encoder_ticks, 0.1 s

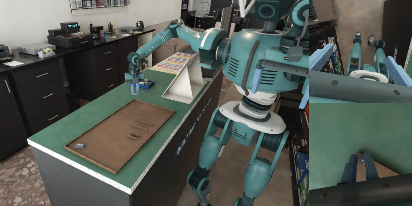R joints 68 116 -99 102 -86 60 106, 183 -610 906, 0 -1 -100, -85 53 0, 17. L joints 127 45 -93 120 125 -97 77, 320 148 1202, 0 0 -100, 0 -100 0, 110. Torso joints 445. Base. Camera 911 250 1440, -64 -61 -48, -70 72 2
2821,3370,925,3206,1069,2732,3249,17,3497,2557,995,3413,3470,943,2922,110,445,0,0,2048

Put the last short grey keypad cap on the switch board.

2839,3448,881,3150,1119,2724,3313,8,3495,2557,994,3415,3468,945,2923,110,446,0,0,2048
